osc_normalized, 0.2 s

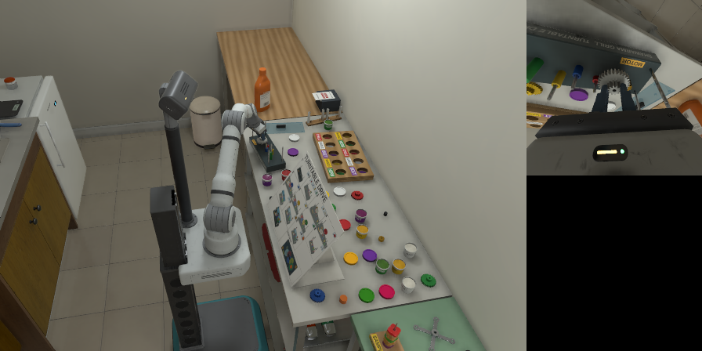R 364 659 94, 35 19 -92, -48 88 1, 21. Base. Camera -1 -1125 1462, 15 72 -67, 98 -20 1

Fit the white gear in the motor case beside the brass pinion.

[0.001, 0.001, -0.059, 0.000, 0.000, 0.000, 0.69, 0.000, 0.000, 0.000]
